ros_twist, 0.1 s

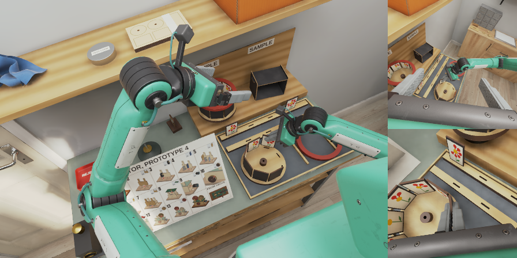R 522 -177 99, 39 46 -80, 76 -65 0, 3. L 471 24 555, 20 -81 -56, -95 -30 9, 110. Base. Camera 112 181 958, 56 -10 -82, -35 -93 -13

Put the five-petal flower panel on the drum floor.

right_twist: {linear: {x: 0.003, y: 0.020, z: -0.010}, angular: {x: 0.00, y: 0.00, z: 0.00}}
right_gripper: {position: 0.000}
left_twist: {linear: {x: 0.000, y: 0.000, z: 0.000}, angular: {x: 0.00, y: 0.00, z: 0.00}}
left_gripper: {position: 0.110}
cmd_vel: {linear: {x: 0.000, y: 0.000}, angular: {z: 0.00}}
